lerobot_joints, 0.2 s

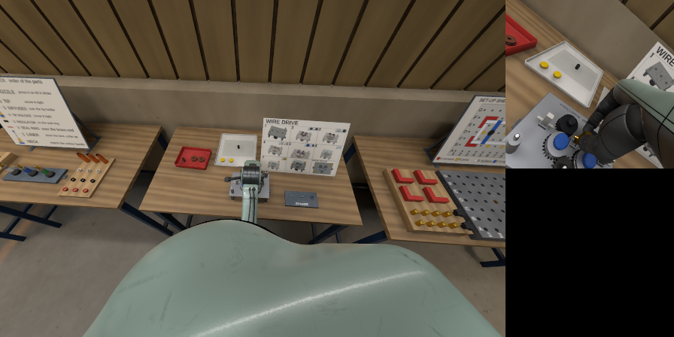R joints 29 -1 121 -1 -83 1, 499 -213 134, 0 0 -100, 87 -50 0, 0, tips 19 45 148, 22 67 150, 8 54 76, -13 52 67. Torso joints 720. Base. Head -26 56. Camera 93 -32 888, 50 -25 -83, -44 -90 0
{"j1.pos": 29.1, "j2.pos": -0.8, "j3.pos": 120.6, "j4.pos": -0.7, "j5.pos": -83.1, "j6.pos": 0.9, "grip.pos": 0, "thumb_x.pos": 19.2, "thumb_y.pos": 45.4, "thumb_z.pos": 148.0, "index_x.pos": 22.1, "index_y.pos": 67.3, "index_z.pos": 149.7, "middle_x.pos": 8.3, "middle_y.pos": 54.4, "middle_z.pos": 75.9, "ring_x.pos": -13.3, "ring_y.pos": 52.2, "ring_z.pos": 67.3, "t1.pos": 719.8, "forward.pos": 0.0, "left.pos": 0.0, "turn_left.pos": 0.0, "pan.pos": -26.2, "tilt.pos": 56.1}

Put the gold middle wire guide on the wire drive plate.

{"j1.pos": 29.4, "j2.pos": -1.1, "j3.pos": 120.4, "j4.pos": -0.4, "j5.pos": -82.3, "j6.pos": 0.7, "grip.pos": 0, "thumb_x.pos": 20.4, "thumb_y.pos": 55.5, "thumb_z.pos": 144.8, "index_x.pos": 23.6, "index_y.pos": 57.5, "index_z.pos": 146.3, "middle_x.pos": 8.2, "middle_y.pos": 53.5, "middle_z.pos": 76.4, "ring_x.pos": -13.3, "ring_y.pos": 52.3, "ring_z.pos": 67.3, "t1.pos": 719.8, "forward.pos": 0.1, "left.pos": 0.0, "turn_left.pos": 0.0, "pan.pos": -26.0, "tilt.pos": 56.1}
